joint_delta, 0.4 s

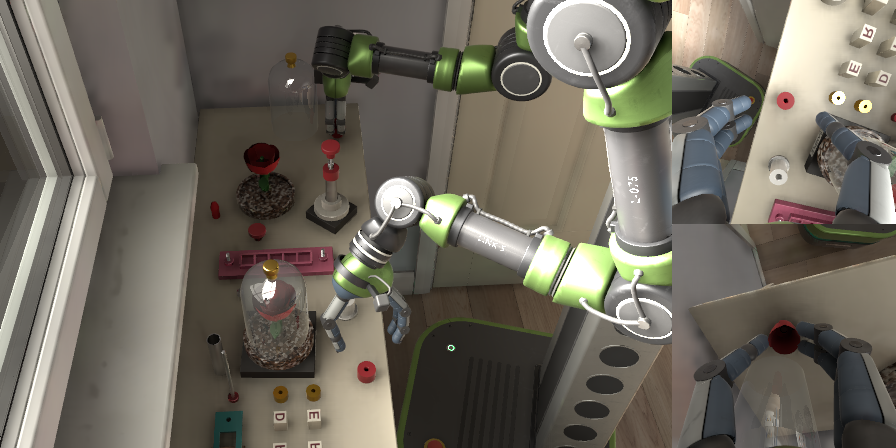R joints 1 0 90 -39 -84 -99, 475 -297 777, 0 1 -100, -16 99 1, 30, tips 0 -25 145, 12 22 147, -12 22 147. L joints -17 -30 123 -40 -76 -137, 291 259 832, -15 27 -95, 88 48 0, 71, tips 0 45 145, 12 -44 147, -12 -44 147. Torso joints 668. Base. Camera 181 893 1795, 16 -65 -74, -97 -24 -1

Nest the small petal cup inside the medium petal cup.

R498499523506484483483t500508497i500494498m500493498 L500500500500500500501t500500500i500500500m500500500 B500500500
